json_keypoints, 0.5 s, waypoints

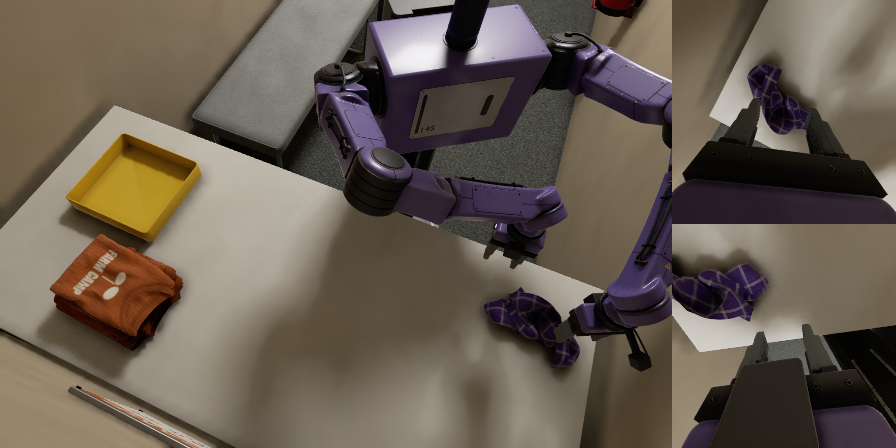R 393 62 171, 0 0 -100, -56 -83 1, 50. L 592 144 182, 0 0 -100, -16 -99 0, 62. Base. Camera 737 -414 1093, -47 12 -87, 21 98 2
{"right": {"points": [392.9, 63.1, 291.1, 412.2, 91.4, 170.9, 372.8, 33.6, 171.3]}, "left": {"points": [591.8, 144.2, 302.5, 585.1, 103.1, 182.6, 598.3, 184.5, 182.3]}, "base": [0.0, 0.0, 0.000]}

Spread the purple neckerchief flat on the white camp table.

{"right": {"points": [437.5, 146.5, 187.9, 453.6, 177.8, 67.9, 421.8, 115.5, 67.8]}, "left": {"points": [620.7, 171.9, 201.6, 603.6, 127.9, 83.9, 631.2, 205.4, 79.7]}}
